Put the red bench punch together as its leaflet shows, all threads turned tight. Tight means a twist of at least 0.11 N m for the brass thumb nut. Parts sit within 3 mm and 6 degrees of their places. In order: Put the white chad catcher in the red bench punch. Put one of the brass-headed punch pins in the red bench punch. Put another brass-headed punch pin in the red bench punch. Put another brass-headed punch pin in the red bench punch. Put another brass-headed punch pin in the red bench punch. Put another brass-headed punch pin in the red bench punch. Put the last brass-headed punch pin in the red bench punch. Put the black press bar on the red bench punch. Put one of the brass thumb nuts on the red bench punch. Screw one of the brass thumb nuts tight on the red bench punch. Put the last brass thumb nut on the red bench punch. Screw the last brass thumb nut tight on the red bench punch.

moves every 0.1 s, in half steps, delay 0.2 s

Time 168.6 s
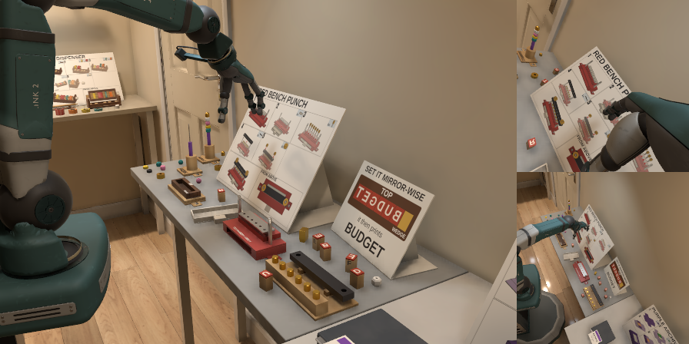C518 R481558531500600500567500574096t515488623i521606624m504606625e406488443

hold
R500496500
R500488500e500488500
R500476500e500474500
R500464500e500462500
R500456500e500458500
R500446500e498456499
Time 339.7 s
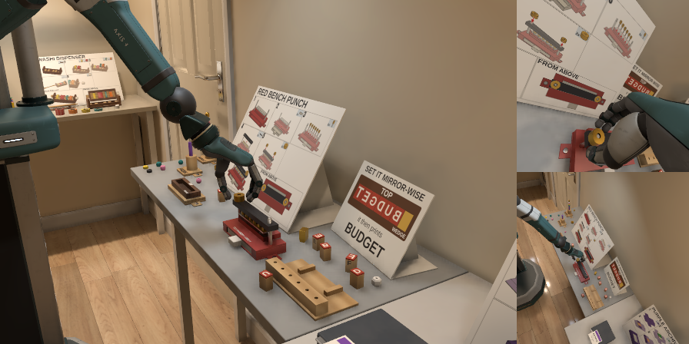C518 R479597501501600499600499492033t515524624i524570625m506574627e394477505

R500498506477470500500
R499500504478470498500
R499502504478470496500
R496502505477472494500
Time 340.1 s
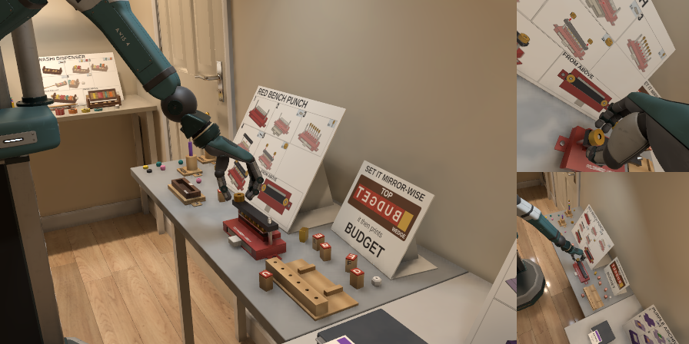C518 R479597501503599483599499515032t515524624i524570625m507571626e394477506

R496502505477472492500
R497500503479474492500
R498500501483480495500
R498502501487484496500
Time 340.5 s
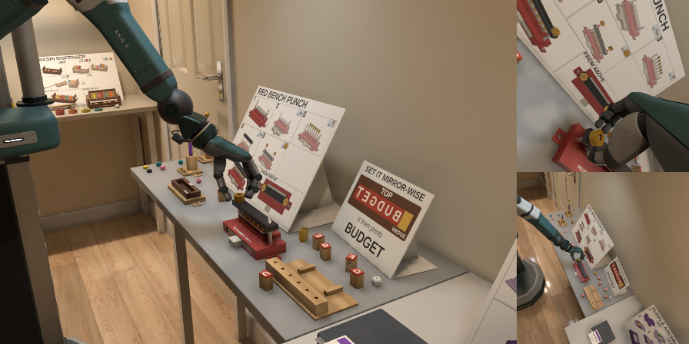C518 R479597502513594469594499535031t515524624i524570625m507571626e394477507

hold
hold
R500500500500500500500
Rt500504500i500495500m500494500
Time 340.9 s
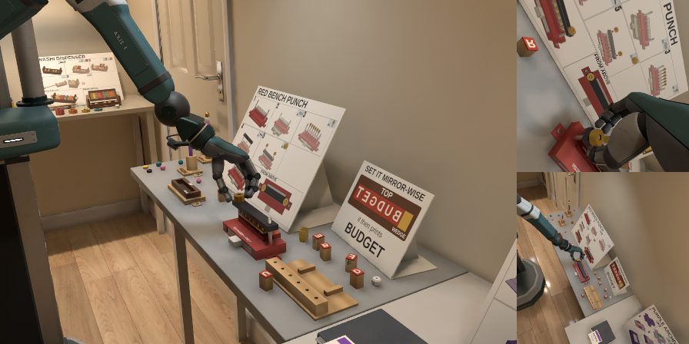C518 R479597501518591463590500543031t515524624i524570625m507571626e394477508

hold
Rt500504500i500495500m500494500
Rt500504500i500495500m500494500
Rt500504500i500495500m500494500
Rt500504500i500500499m500499499
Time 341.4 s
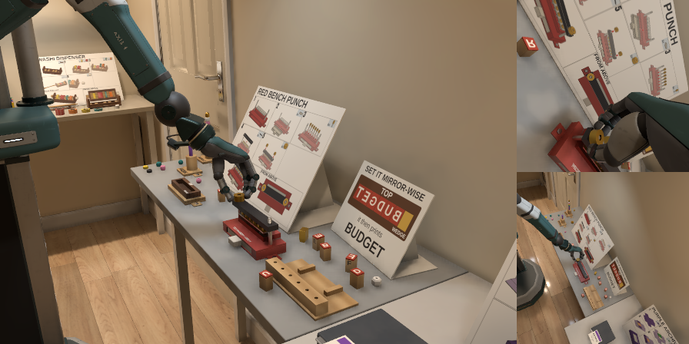C518 R479597502518591463590500543022t515528624i524565626m507565626e394477508

Rt501507498i499496498m499496497
R498500499t502518494i498491497m499490495
Rt503527489i498485495m499485493
Rt503527489i498485495
Ri498485495m499485493
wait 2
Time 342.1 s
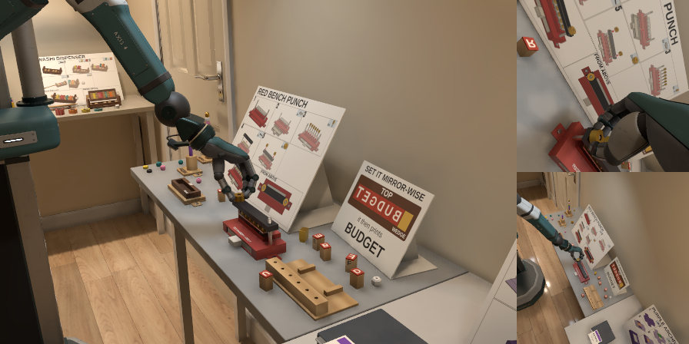C518 R479598502518591463590500543016t515531624i524562625m506562625e394477508

R501498498504504501500t504527489
R501498498510510503500
R501496496515516506500
R501496496519522507500
R502496494521526506500
R502496494521526506500
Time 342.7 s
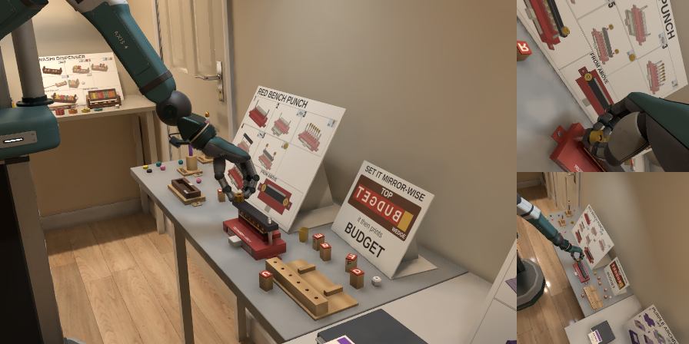C518 R479598502514594467593499537016t514531624i524561625m506562625e394477507

R502496494521528506500
R500498494522528504500
R500498492520528501500t508528489i497488496m500485494
R500498494520528501500
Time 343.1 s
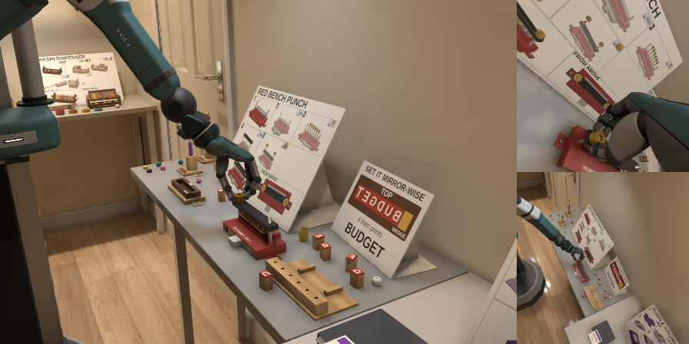C518 R480598502504598480598499520016t512530624i524560625m506562625e394477506

R500498494520530501500
R500498494521530500500
R498498493521530500500
R498500493519528497500
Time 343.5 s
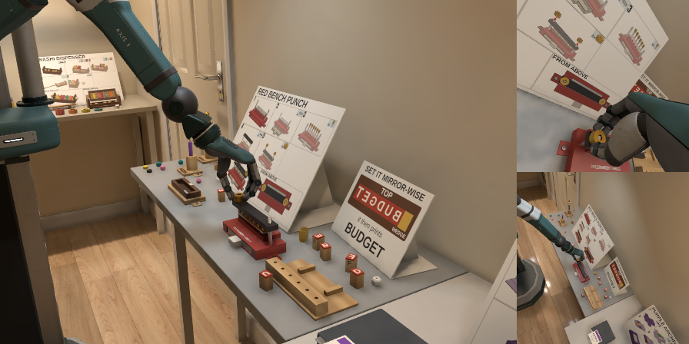C518 R480597501501600494600499499016t512531624i524560625m507562625e394477505

R498500493519528497500t511528489
R496500493518524497500
R496500493513518497500
R497500495508512500500t514528489m498484493
